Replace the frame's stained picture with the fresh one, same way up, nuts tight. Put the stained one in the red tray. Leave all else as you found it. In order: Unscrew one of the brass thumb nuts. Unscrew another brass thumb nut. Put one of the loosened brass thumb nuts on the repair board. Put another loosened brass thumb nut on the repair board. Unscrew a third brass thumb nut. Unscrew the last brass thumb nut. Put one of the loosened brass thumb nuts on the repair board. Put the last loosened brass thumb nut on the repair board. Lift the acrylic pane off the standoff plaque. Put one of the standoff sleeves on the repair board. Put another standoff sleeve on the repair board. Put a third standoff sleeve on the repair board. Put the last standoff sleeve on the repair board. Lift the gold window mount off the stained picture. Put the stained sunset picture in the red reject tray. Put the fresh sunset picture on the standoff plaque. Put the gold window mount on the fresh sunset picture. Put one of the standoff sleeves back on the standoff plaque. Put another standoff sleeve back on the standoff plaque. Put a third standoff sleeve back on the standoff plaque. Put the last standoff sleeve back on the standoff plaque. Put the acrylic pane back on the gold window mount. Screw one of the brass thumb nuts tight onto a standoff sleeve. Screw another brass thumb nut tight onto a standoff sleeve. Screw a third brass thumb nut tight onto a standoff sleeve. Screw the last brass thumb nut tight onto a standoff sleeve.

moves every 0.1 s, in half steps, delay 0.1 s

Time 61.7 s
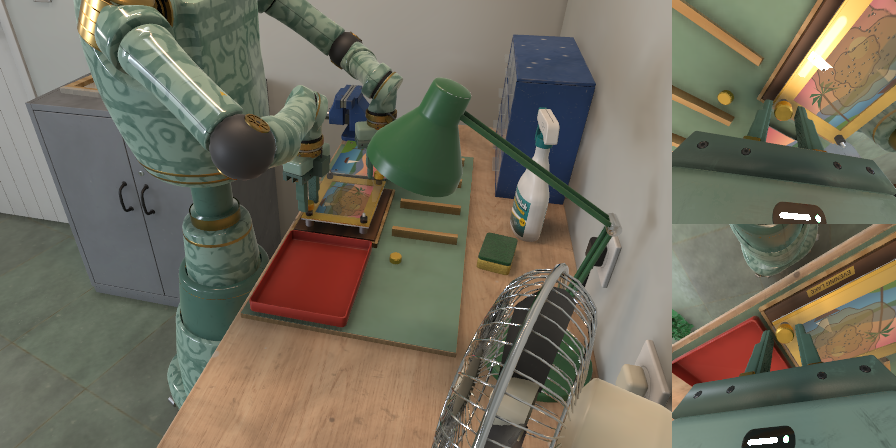C534 R484649481500600500559500581032e466582411 L523651515500600500400500499032e504595586

R500500502498620500500 L500498502500620498500
R500498502498620500500e496506501 L500500502500620498500
R498498502498620502500 L500500502500620498500
R498500500498622502500 L500500500500620498500
R500500502498620500500 L500498500500620500500e498504500
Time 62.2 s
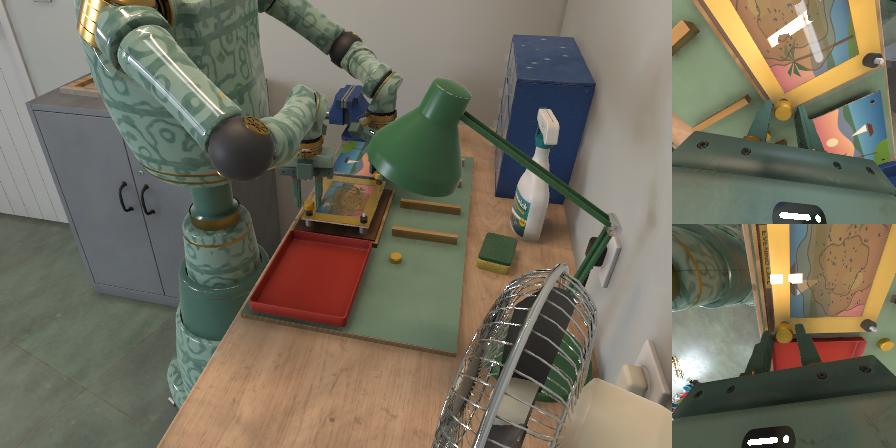C534 R484649481500600500598500482032e466582412 L523651516500600500456500590032e505594586

R500500502500620500500 L500498500500620500500
R500498502500622502500 L500500500500622498500
R500498500498622502500e496506499 L500500500498622498500
R500500500498620502500 L500500500500620500500
R500500500498620500500 L500498500500620500500
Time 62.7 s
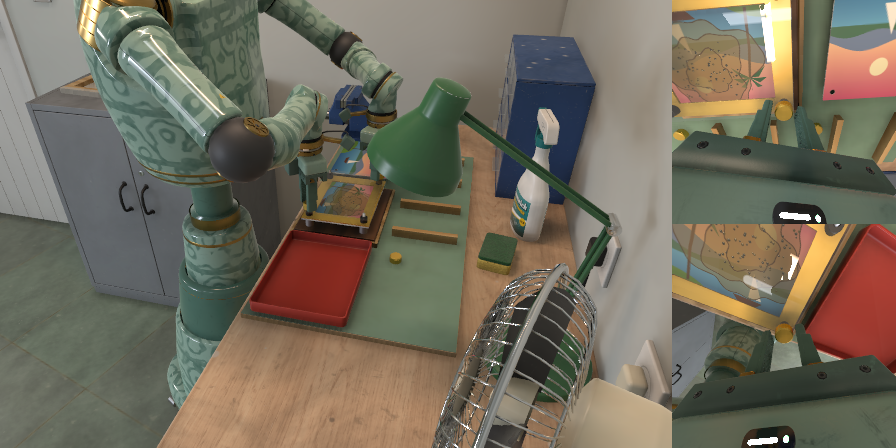C534 R484649481500600500516500401032e465584412 L523651516500600500570500572032e505595586

R500500500498604500481 L500498500500604500481
R500500500500520500500 L500498500500522500500
R498498500502432500500 L500500500500432500500e496506501
R498498500502388500500 L500500500500388500500
R498498500502380498500 L500500502500380500500
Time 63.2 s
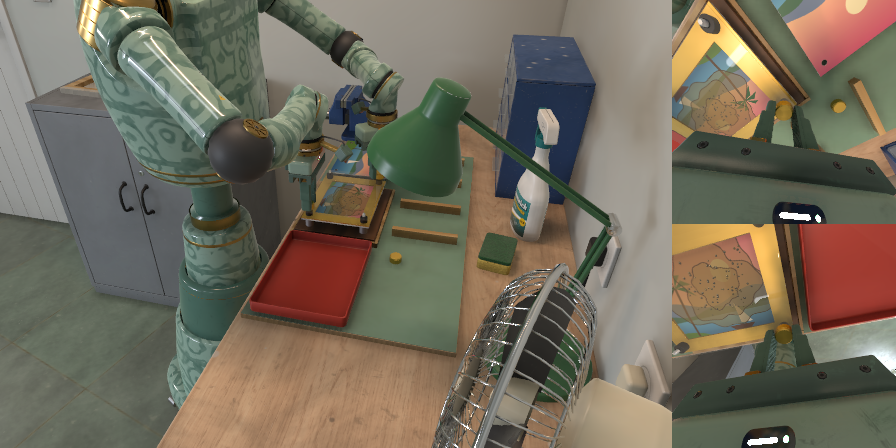C534 R484649481500600500497500400024e466583412 L523650516500600500582500557024e505595586

R498498500502378498500 L498500502500378500500
R496498499502380500500 L498500502500378502500
R496498499502378500500e498500500 L498500502500380502500e496504499
R496498497502378500500 L498500500500380502500
R496498497502378500500 L498500500500378500500
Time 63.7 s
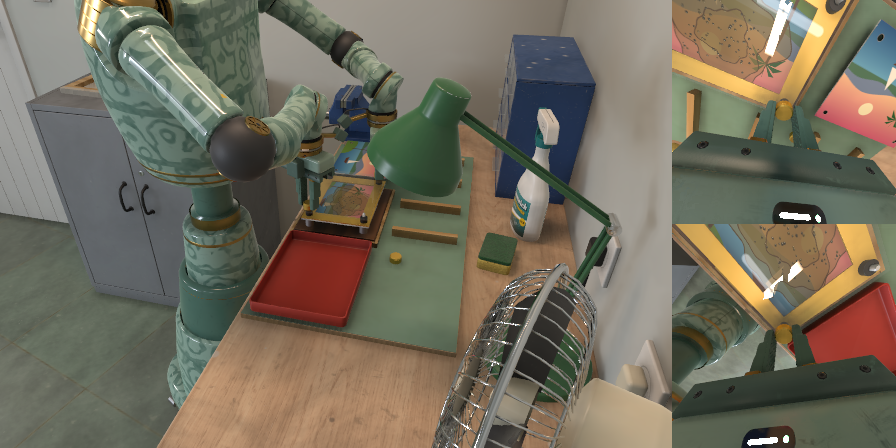C534 R484649481501600500589500454024e466583412 L523650516500600500485500599024e505595586

R498498498500378500500 L498500500500378500500
R498498498500380500500 L498500500500380502500e496504499
R498498498502380500500 L498500500500380502500
R498498498502378498500 L498500500500378502500
R498498498502378498500 L498500500500380502500
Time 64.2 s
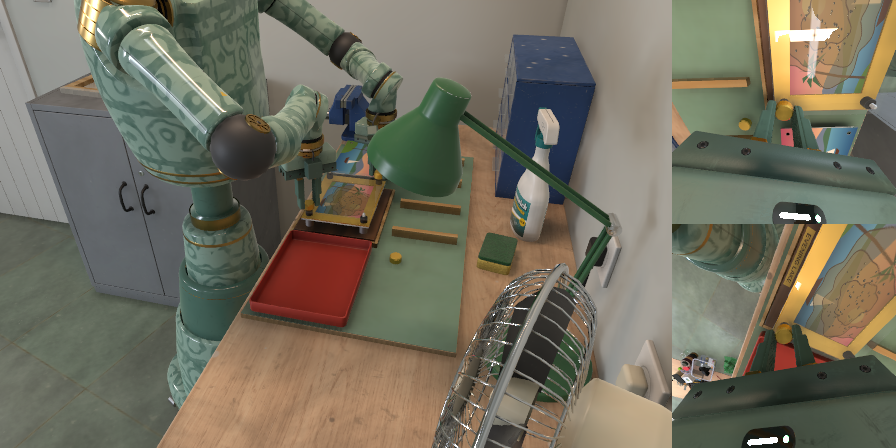C534 R484649481500600500586500550023e466582412 L523650516500600500408501539024e504595586

R498500498502378498500 L498500498500378502500
R500500498502378498500 L498500498500378502500e498504498
R500498498502380498500 L498500498499380504500
R500498498502380498500 L498500498497380504500
R500498498502378498500e496502497 L500500498498378502500
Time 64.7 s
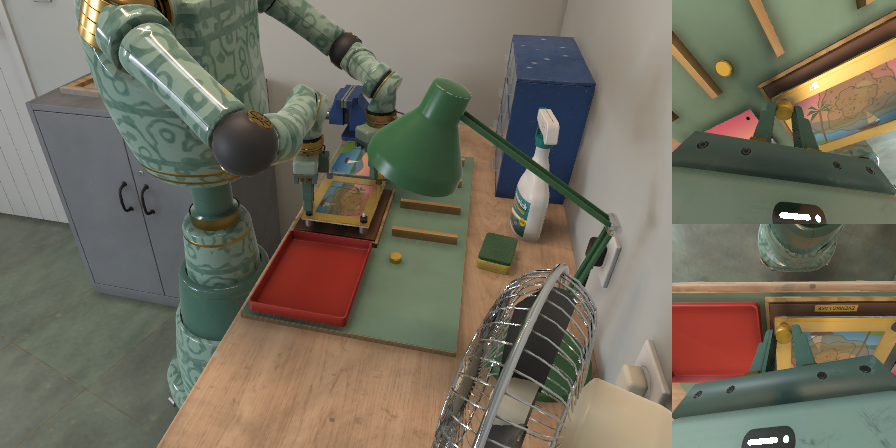C534 R484649481500600500482500598023e468580412 L523650516500600501432501426024e505595585

R500498498502378500500 L500500498498378502500
R500498498502380500500 L500500498498380502500e496506501
R500498500504378501500 L500500498498380502500
R500498500504378501500 L500500498498378500500
R500498500502388500500 L500500498498386500500
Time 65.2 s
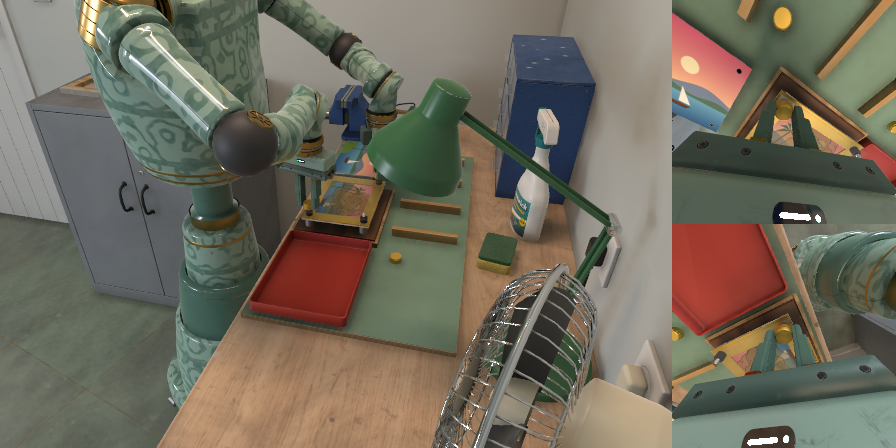C534 R484649481500600500403500525023e468580412 L523650516500600501537500407024e505595585

R500500500500430500500 L500500498498430500500
R500500500500474500500 L500500498498474500500
hold
hold
hold
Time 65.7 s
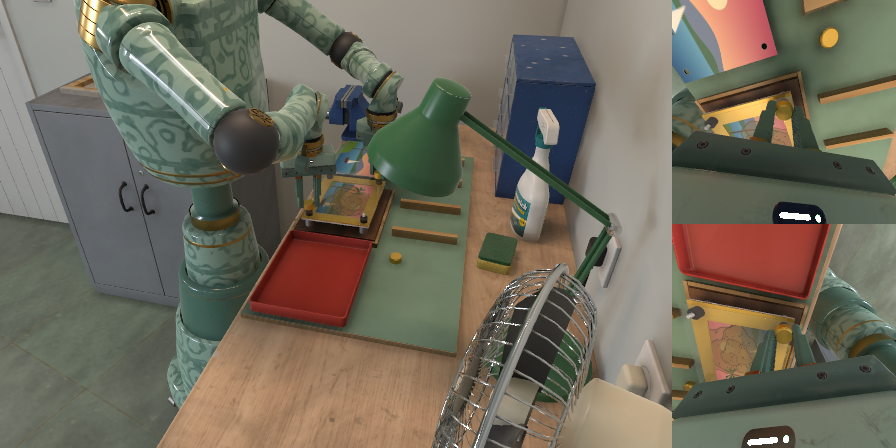C534 R484649481500600500401500483023e468580412 L523650516500600500573500432024e505595586

hold
hold
R502500500
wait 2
R502500498500550500510 L500500498500552500510e494504499
R502500498500600500509 L500500498500602500509
R502500498498620500500 L500500498498620500500
R498500500498620502500 L500498500498620498500
R498500502498620502500e496508499 L498498502498620498500
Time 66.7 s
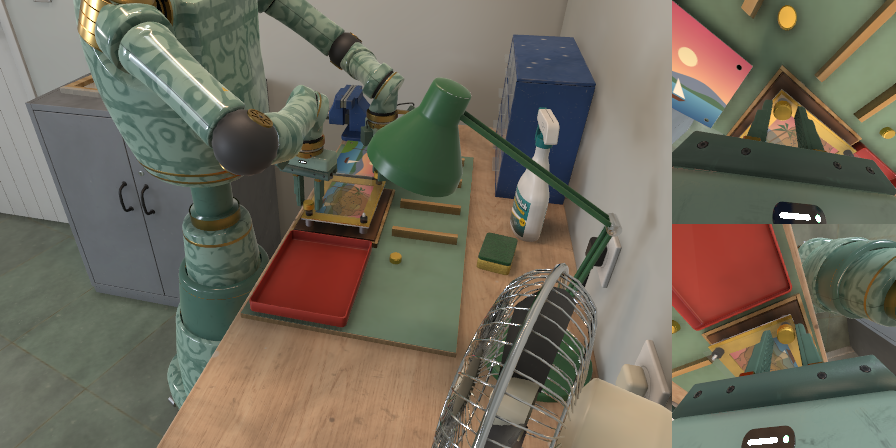C534 R485649481500600500419500559032e468580412 L523650515500600500501500400033e504595585

R498500500498622502500 L498500502500620498500
R498500500498620500500 L498500500500620498500
R498498500498620500500 L500498500500620498500e498504498
R498498500498620502500 L500498500500620498500
R498498500498620502500 L498500500500620500500
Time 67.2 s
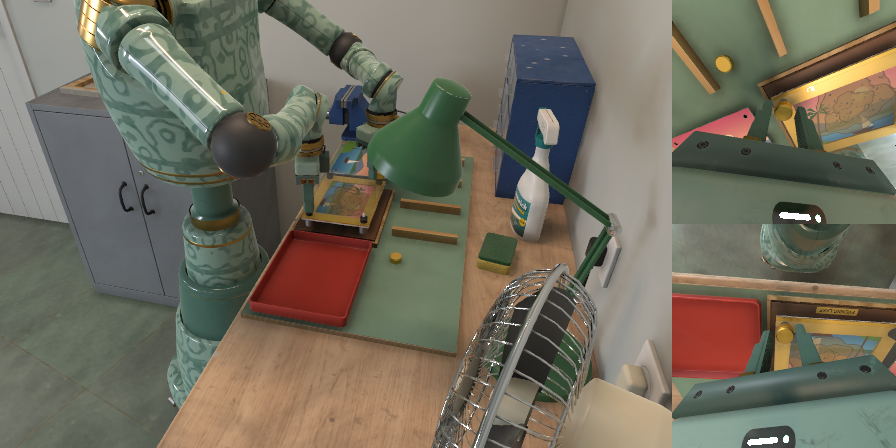C534 R484649481500600500518500598032e467581411 L523650515500600500410500456033e504595586

R500500500498620500500e494506499 L498500502500622498500
R500500500498620500500 L498500502500622498500
R498500502498622500500 L500500502500620498500
R498500502498620502500 L500500500500620498500
R498500502498620502500 L500498500500622498500e498504500
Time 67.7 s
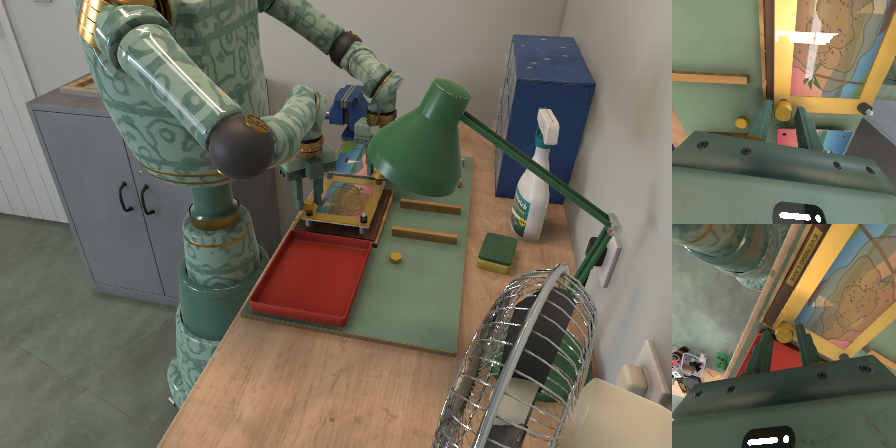C534 R484649481500600500596500527032e466582412 L523650516500600500421500561033e505594586

R500498500498622502500 L500498500500622498500
R498500500498620500500e494508499 L500500502500620500500
R500500500498622500500 L500500502500620498500
R500500502500622500500 L500498500500620498500
R502498502500620500500 L500498500500620498500
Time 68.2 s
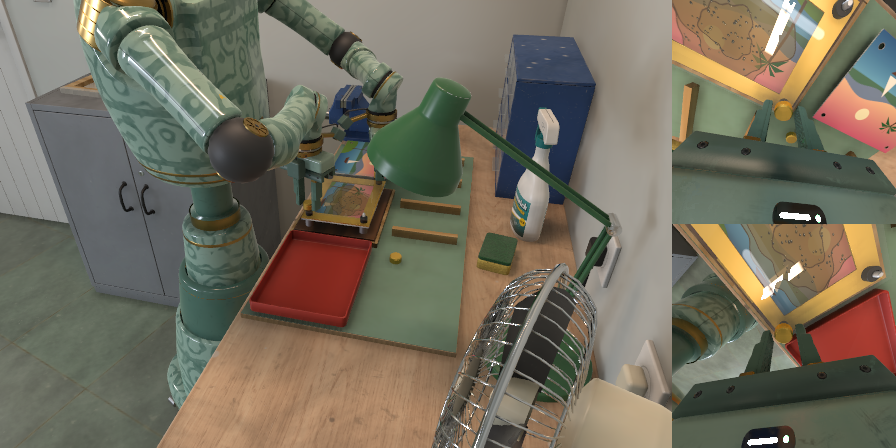C534 R484649481500600500566500425032e466583412 L523650516500600500520500598033e505595586

R500498500498620502500 L500500500500622500500
R500500500498620502500e498506502 L500500500500622500500e496504499
R500500502498622502500 L500498500500622500500
R500500500500606500481 L500498500498604498481
R498498500500522500500 L500500500498522500500
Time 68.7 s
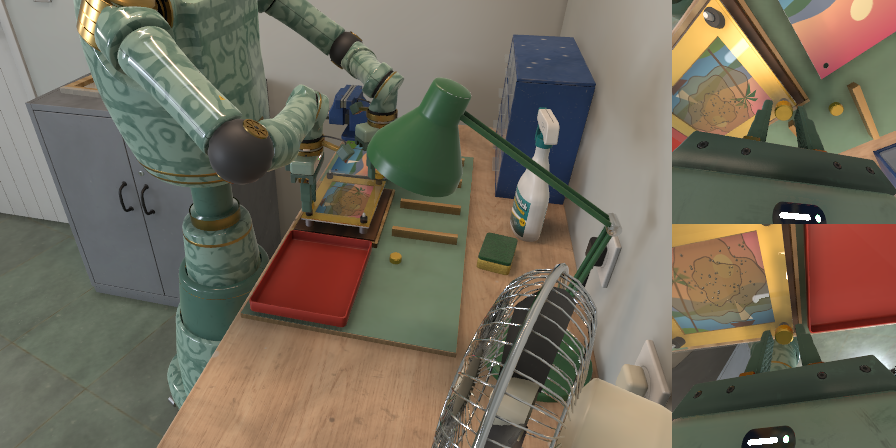C534 R485649481500600500473500404032e465584412 L523650516500600500594500535033e505595586

R498498500500430500500 L500500502500432500500
R496498499502386500500 L500500502502388500500
R496498499502378498500 L500500502500378502500e498504500
R496500499502378498500 L498500502500378502500
R496500497502376500500 L498500502500378502500
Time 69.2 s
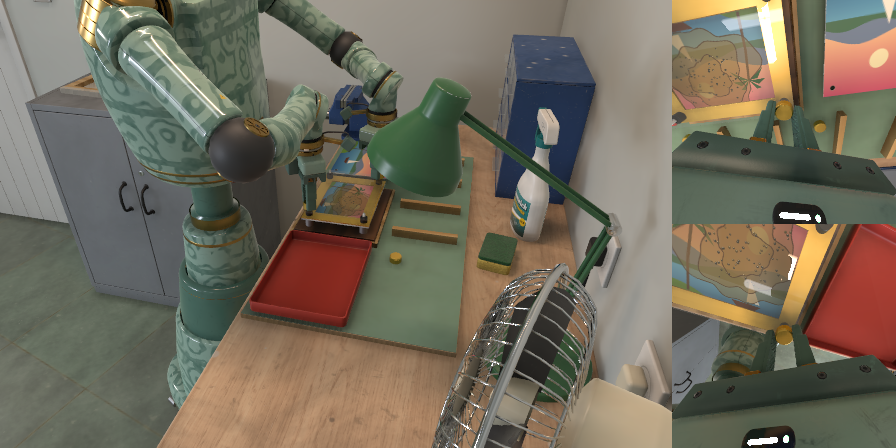C534 R485649481501600500550500413024e466583412 L523650516500600500540500592024e505595586

R496500497502376500500 L498500502500378502500
R497500495502376500500e496500497 L498500502500378502500e498504498
R497500495500378500500 L498500500500378502500
R499500496500378500500 L498500500500378502500
R499500496500376500500 L498500500500378502500
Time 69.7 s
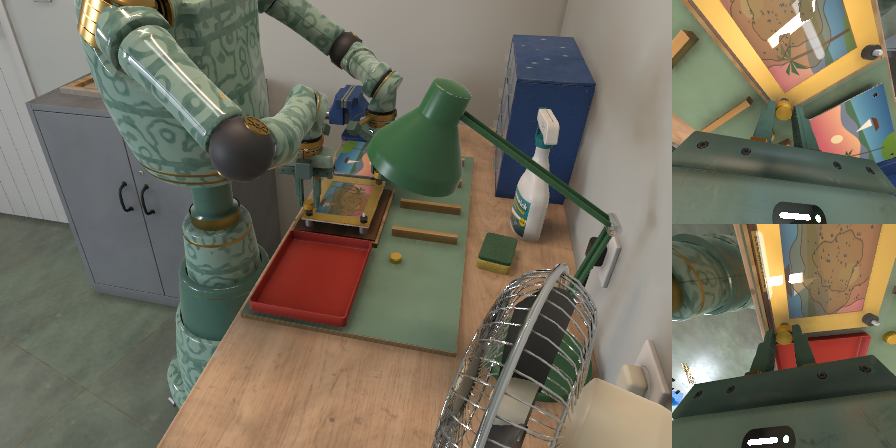C534 R484649481500600500600500507024e466582412 L523650516501600500434501575024e505595586

R499500494500378498500 L498500500500380502500
R501500494500376498500 L498500500500380502500e496504497
R501500494500376498500 L498500498500380502500
R501500494502378498500 L498500498500378502500
R503500496502378498500 L498502498499378504500
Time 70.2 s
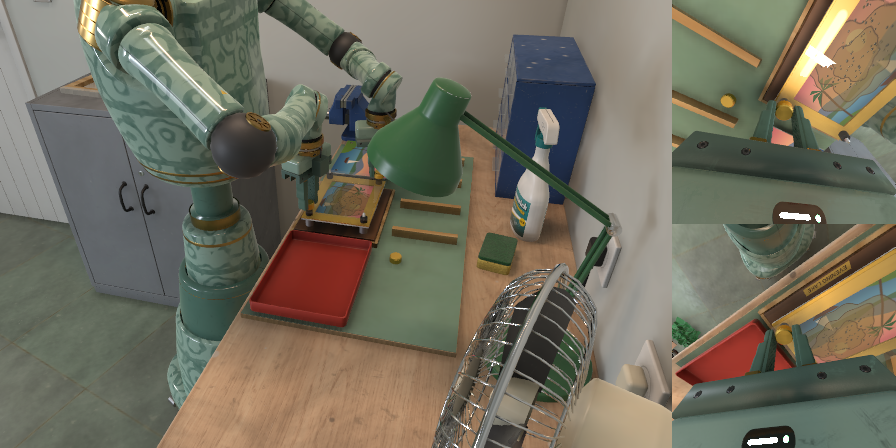C534 R484649481499600500537500593024e467581412 L523650516501600500404501473024e504595585

R503500496502378498500 L498502498497380504500
R503500496502376498500e498502500 L500502498498380502500e496506499
R505500497503376496500 L500502498500380502500
R504500499503376496500 L500502498500378502500
R504500499502376498500 L500502498498378502500
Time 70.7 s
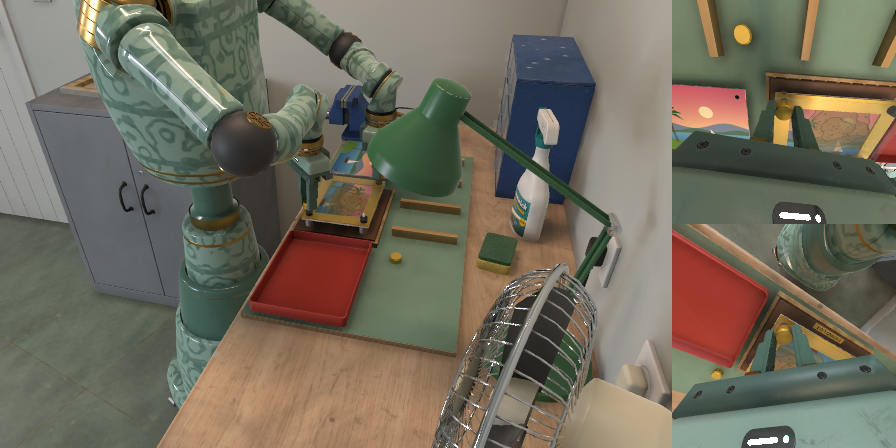C534 R484649481500600500433500574023e467581412 L523650516501600501482501402024e505595585

R502500498502376498500 L500502498498378502500e496506501
R502500500502378498500 L500502498498380502500
R502500500502386500500 L500502498498388502500
R502500500502428500500 L500502500498428500500
hold
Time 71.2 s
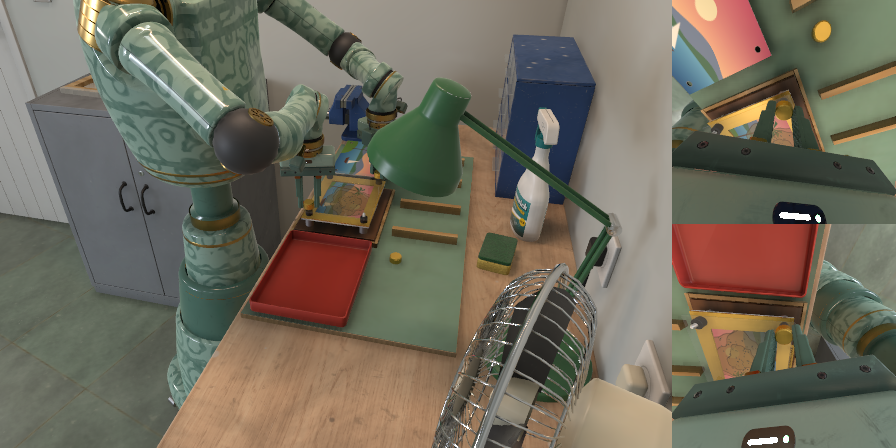C534 R484649481500600500401500487023e468580412 L523650516500600500569500428024e504595585

L500502500500496500500
hold
hold
R500496500 L500496498
R500492500 L500492500
hold
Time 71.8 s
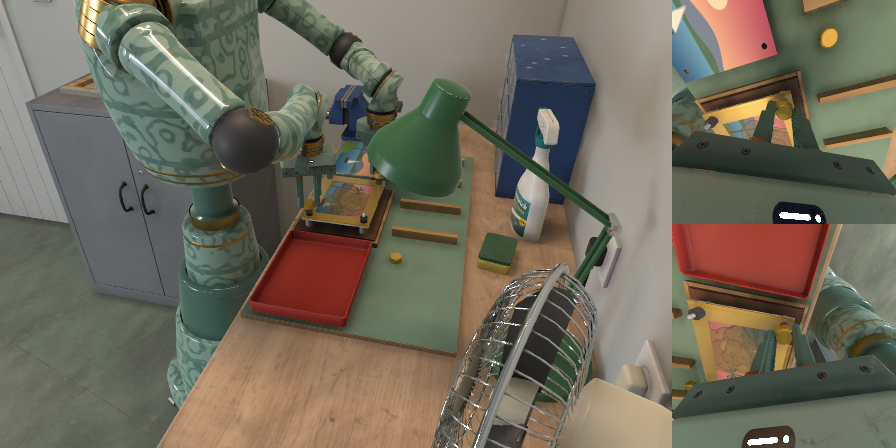C534 R484649481500600500401500483023e468580411 L523650516500600500573500431024e504595586

L500496500
hold
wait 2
R504484499498542500500 L500494500500504500500
R511472494498586500500 L500486500500510500500
R523476484498608502500 L506482503500516500500
